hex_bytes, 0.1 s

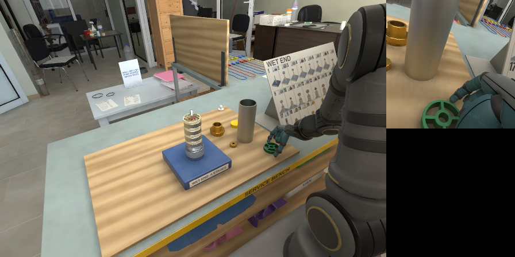R 243 467 556, -42 91 0, 0 1 100, 43, tips 13 1 104, 12 77 105, 5 36 62. Base. Camera 1273, -4 56 83, 100 7 0

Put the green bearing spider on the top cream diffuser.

800807805800800800754800800800800800800800800800800800800
